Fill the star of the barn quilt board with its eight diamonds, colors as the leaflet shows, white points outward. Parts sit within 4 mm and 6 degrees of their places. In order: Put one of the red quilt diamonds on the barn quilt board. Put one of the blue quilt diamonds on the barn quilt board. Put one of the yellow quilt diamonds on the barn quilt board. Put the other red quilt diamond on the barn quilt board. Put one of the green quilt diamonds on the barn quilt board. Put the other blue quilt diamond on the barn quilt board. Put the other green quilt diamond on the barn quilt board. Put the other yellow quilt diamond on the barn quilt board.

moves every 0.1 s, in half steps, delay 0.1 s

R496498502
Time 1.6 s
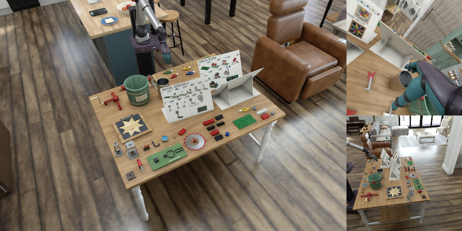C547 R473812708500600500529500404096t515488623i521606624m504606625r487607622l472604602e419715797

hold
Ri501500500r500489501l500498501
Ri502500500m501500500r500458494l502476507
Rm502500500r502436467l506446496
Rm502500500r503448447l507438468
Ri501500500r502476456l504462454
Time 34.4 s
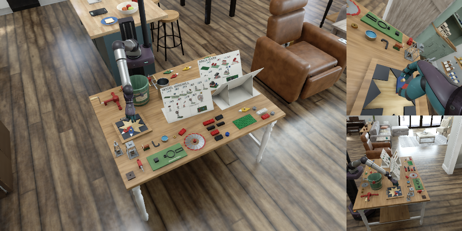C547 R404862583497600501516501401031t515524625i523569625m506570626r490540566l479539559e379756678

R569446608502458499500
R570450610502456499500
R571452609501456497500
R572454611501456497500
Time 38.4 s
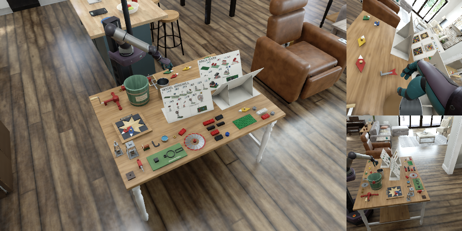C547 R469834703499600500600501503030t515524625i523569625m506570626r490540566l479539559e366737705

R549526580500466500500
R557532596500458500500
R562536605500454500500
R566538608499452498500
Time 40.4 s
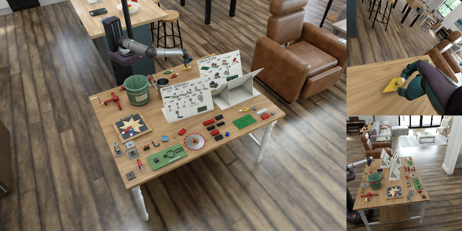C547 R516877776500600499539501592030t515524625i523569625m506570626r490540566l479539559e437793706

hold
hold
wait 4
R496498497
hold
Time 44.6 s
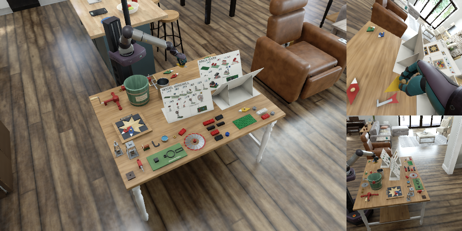C547 R501834718498600502599502511006t515536625i524556626m506556626r490540564l479539557e398742704

R455472381502548504500
R453474382501548502500
R450478384501548502500
R446480386502548504500
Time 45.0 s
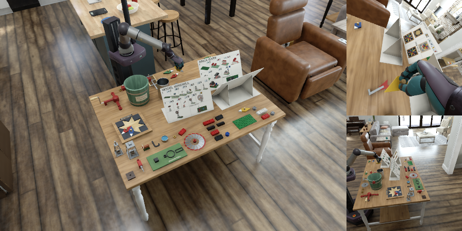C547 R494830698497600504598504483006t515536625i524556626m506556626r490540564l479539557e391737707

R443482388502548504500
R438486390502548504500e480486513
R434488397501548502500
R430490402503548501500
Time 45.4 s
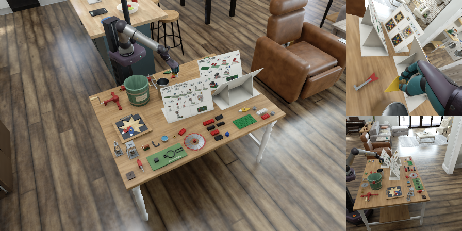C547 R485828679497600507590506456006t515536625i524556626m506556626r490540564l479539557e387733710

R424492407503548501500
R421496414504548503500
R413500420504548503500
R409502425503546501500
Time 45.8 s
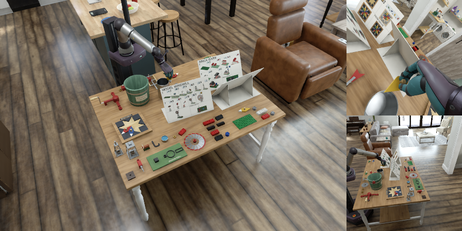C547 R473827664498600510574508433006t515536625i524556626m506556626r490540564l479539557e384731713

R402506430503546501500
R400508434503546501500e483490511
R396510436504548500500
R394514435504548500500
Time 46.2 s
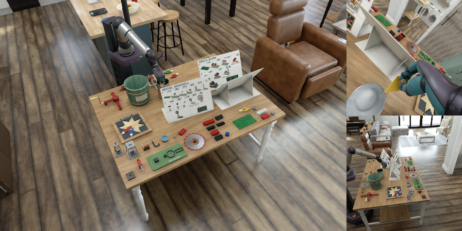C547 R457828652501599512553510416006t515536625i524556626m506556626r490540564l479539557e381728716

R393518433504548500500
R391520430503548501500
R391524425502548499500
R391528423502548499500
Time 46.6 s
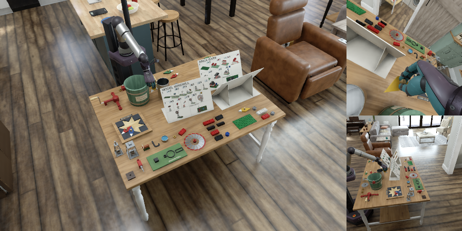C547 R439831640505599514528512405006t515536625i524556626m506556626r490540564l479539557e379728716

R393532417502548499500
R394536415502548499500e498530460
R397538413502548499500e499536453
R399542412500548500500e501544447
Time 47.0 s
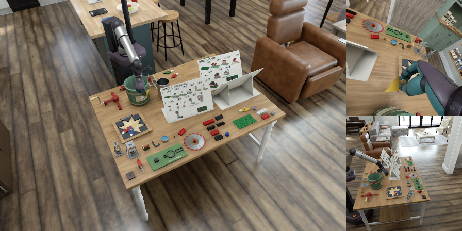C547 R422837626510599513501513401006t515536625i524556626m506556626r490540564l479539557e379731712

R401546411500548500500e507550446
R405550411500548500500e509558442
R410552410500548500500
R413552413500548500500
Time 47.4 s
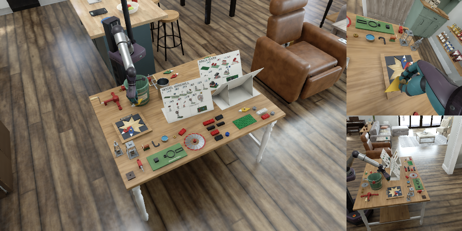C547 R406845610514598511473514405006t515536625i524556626m506556626r490540564l479539557e379739703

R416556414500548500500
R417558415498548501500
R420560416498546501500
R427560421498544501500
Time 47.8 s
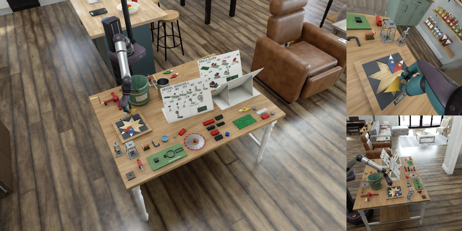C547 R392855595516598507448515416006t515536625i524556626m506556626r490540564l479539557e381752692

R438558433498538501500
R451554447498532501500
R465544465498522501500
R480534479
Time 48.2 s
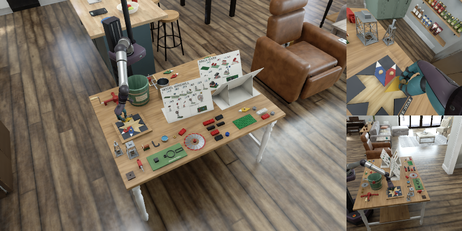C547 R382864583517598504431515429006t515536625i524556626m506556626r490540564l479539557e381769684

R491520491500506500500
R496508497
hold
hold
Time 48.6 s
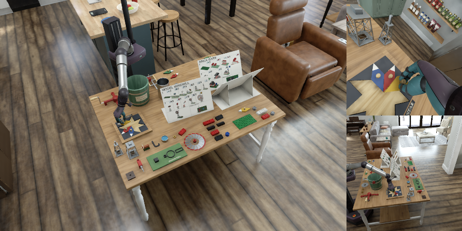C547 R380868581517598503428515432006t515536625i524556626m506556626r490540564l479539557e381776681

hold
hold
hold
R502498504
R503496505
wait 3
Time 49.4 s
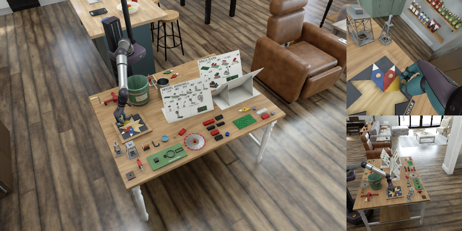C547 R380868581517598503428515432006t515536625i524556626m506556626r490540564l479539557e381776681

hold
R496502505498500496500
R492508507500500496500
R492514507500502496500
R496520505
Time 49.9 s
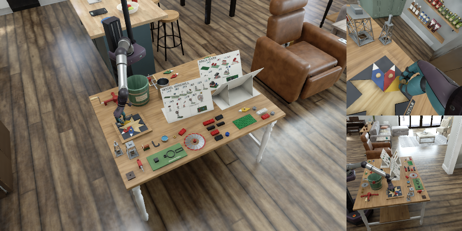C547 R380869582518598503428515432006t515536625i524556626m506556626r490540564l479539557e381775681

R497528504
R499532503
R497532504500500496500
R496528502499500494500
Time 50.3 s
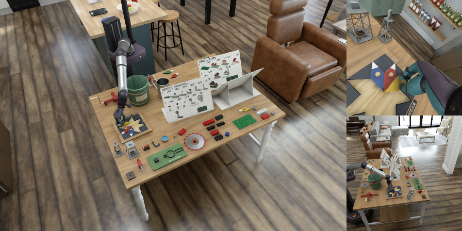C547 R379873582519598503428516433006t515536625i524556626m506556626r490540564l479539557e380778681

R494522501501500493500e477518496
R494520501
R492514502
R489508501498500505500
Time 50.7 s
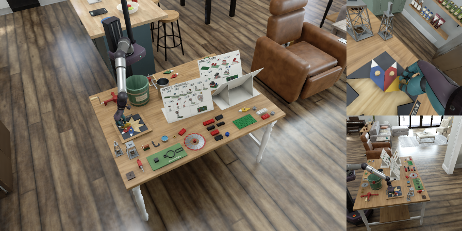C547 R379878582523597503429519433006t515536625i524556626m506556626r490540564l479539557e378781680

R495508503497500515500
R505512504497500527500
R511516503496500534500
R511516503496500534500t501506499m500499500r500501499
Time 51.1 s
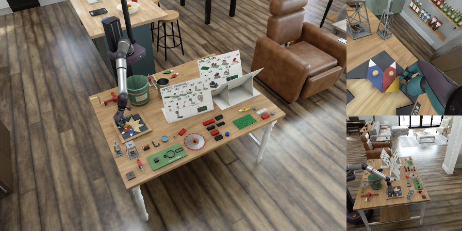C547 R378880582516599502428513432006t515535625i524556626m506555626r490540564l479539557e381783679

R508510502
hold
hold
hold
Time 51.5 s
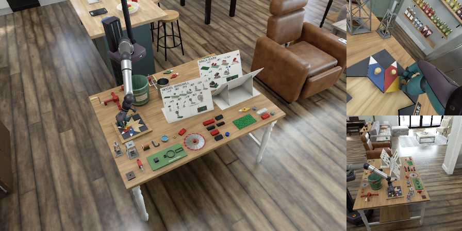C547 R379882582501600501426501432006t515535625i524556626m506556626r490541563l479539557e389787680

R499502503t501504499
R499500503t500501500i500499500m500499500
Rt500499500i500501500m500501500
R499498503t500497500i500503500m500504500
R504486507t500495500i500505500m500506500
R511472512500498500500t500486499i500514499m500515499r500500501l500500501
R530452529500492500500t500488499i500512500m500512500r500500502l500500502
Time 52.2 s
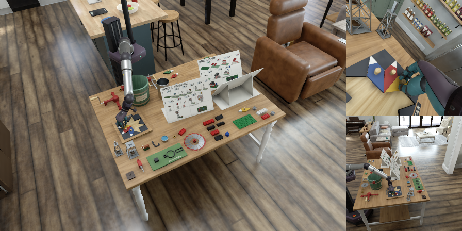C547 R379882582501600501426501432011t515533625i524559626m506559626r490541563l479539557e389786680

R548440549501488502500t500494499i500507500m500507500
R570434569500482500500m500501500
R584436582500480500500t500502500r500499501
R592442589500478500500
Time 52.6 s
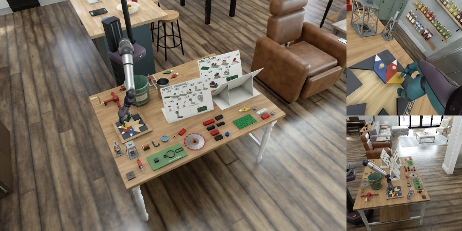C547 R385873588501600501431501428032t515523624i524570626m506570626r490541565l478539559e394773684

R594446592500476500500e547406565
R593448595500476500500e542414568
R594448597500476500500e538420570
R594448597501476502500e538426573
